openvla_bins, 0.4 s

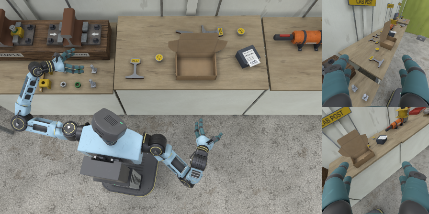R 248 117 1473, 32 -64 69, 81 57 15, 112, tips 19 -66 131, 19 66 131, -19 66 131, -19 -66 131. L -468 -260 1583, 82 -29 49, 49 80 -35, 112, tips 19 66 131, 19 -66 131, -19 -66 131, -19 66 131. Base. Camera 1789, -1 -30 -95

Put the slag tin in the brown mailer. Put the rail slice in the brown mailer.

129 128 128 128 128 128 255 128 128 128 128 128 128 128 128 128 128 128 128 129 128 128 128 128 128 255 128 128 128 128 128 128 128 128 128 128 128 128 159 38 141
